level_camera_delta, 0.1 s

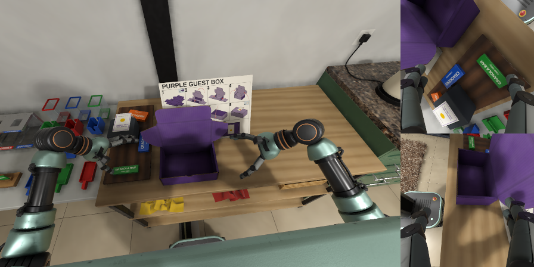R 142 551 301, -68 73 7, -12 -21 97, 126, tips 0 -74 145, 12 73 147, -12 73 147. L -305 592 324, 38 88 28, -57 46 -68, 126, tips 0 78 143, 12 -78 144, -12 -78 144. Base. Head -7 54. Camera 1532, 0 81 59, 100 0 0

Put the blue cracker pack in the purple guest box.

R500500500t500500500i500501500m500500500 L483492529491474500500t500505498i500498499m500498499 B500500500
